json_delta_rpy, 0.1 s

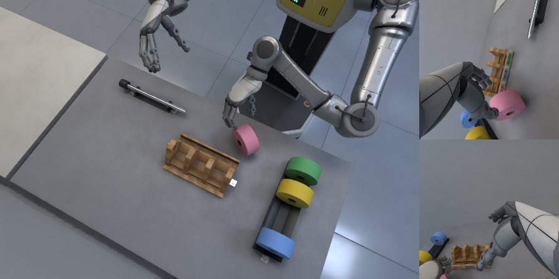R 639 -192 1124, 22 71 -67, 98 -12 19, 104, tips 9 -10 133, 25 112 135, 7 113 135, -11 113 131. L 587 36 929, 22 41 -88, -91 41 -4, 61, tips 12 -13 134, 25 -90 136, 7 -90 135, -11 -90 131. Base. Camera 985 186 1734, -31 -22 -92, -59 81 1

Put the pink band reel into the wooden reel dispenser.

{"left": {"position": {"x": -0.6, "y": -0.6, "z": -0.2}, "rotation": {"roll": 0.8, "pitch": 0.1, "yaw": -0.7}}}
